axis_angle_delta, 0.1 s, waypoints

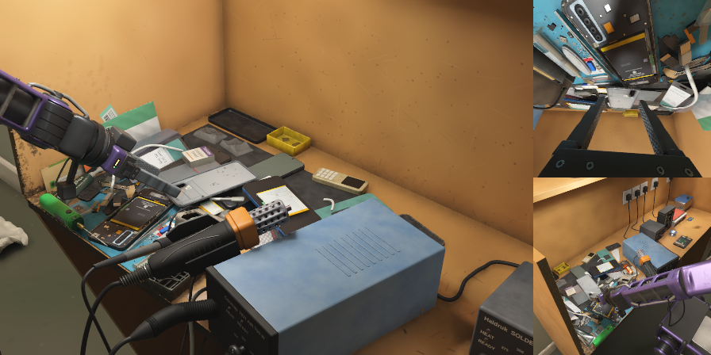R 544 352 843, 71 -15 -69, 21 98 1, 62. Camera -68 -455 1493, 62 57 -54, 68 -73 1

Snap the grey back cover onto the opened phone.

position: 0.7 0.0 -1.0; rotation: -0.84 0.53 0.09 0.2; gripper: 7.7
